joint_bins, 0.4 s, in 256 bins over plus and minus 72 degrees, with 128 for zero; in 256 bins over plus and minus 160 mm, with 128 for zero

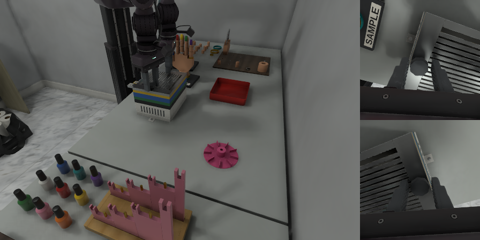R joints 91 29 -109 91 -72 1 133, 493 -126 143, 0 0 -100, 33 -94 0, 36. L joints 111 3 -131 104 -47 11 -125, 403 7 143, 0 0 -100, 73 -68 0, 36. Torso joints 817. Base. Camera 1091 -424 495, -64 46 -61, 58 82 0

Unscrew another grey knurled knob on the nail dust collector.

125 129 132 127 125 126 150 0 130 126 125 128 131 130 107 0 128 128 128 128
